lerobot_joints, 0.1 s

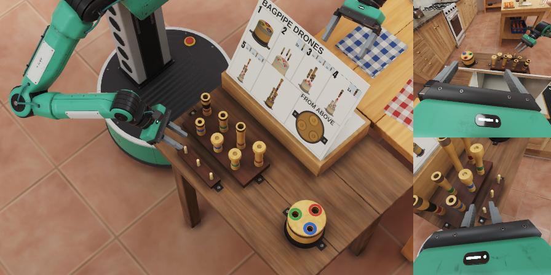R joints -10 44 1 136 -133 65 2, 477 -279 96, 64 37 -67, 50 -86 0, 32. L joints 62 32 -27 85 101 -80 126, 693 153 380, 18 -89 -42, -96 -8 -25, 110. Torso joints 568. Camera 1273 -771 1952, -36 27 -89, 68 74 -5
{"right_j1.pos": -9.6, "right_j2.pos": 44.2, "right_j3.pos": 0.8, "right_j4.pos": 135.8, "right_j5.pos": -133.3, "right_j6.pos": 65.5, "right_j7.pos": 2.3, "right_grip.pos": 29, "left_j1.pos": 62.0, "left_j2.pos": 32.0, "left_j3.pos": -27.0, "left_j4.pos": 85.5, "left_j5.pos": 100.6, "left_j6.pos": -80.5, "left_j7.pos": 125.8, "left_grip.pos": 100, "t1.pos": 567.9}

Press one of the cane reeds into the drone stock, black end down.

{"right_j1.pos": -9.4, "right_j2.pos": 44.0, "right_j3.pos": 0.4, "right_j4.pos": 135.5, "right_j5.pos": -133.6, "right_j6.pos": 65.3, "right_j7.pos": 2.2, "right_grip.pos": 29, "left_j1.pos": 61.9, "left_j2.pos": 32.0, "left_j3.pos": -27.0, "left_j4.pos": 85.5, "left_j5.pos": 100.6, "left_j6.pos": -80.5, "left_j7.pos": 125.8, "left_grip.pos": 100, "t1.pos": 567.9}
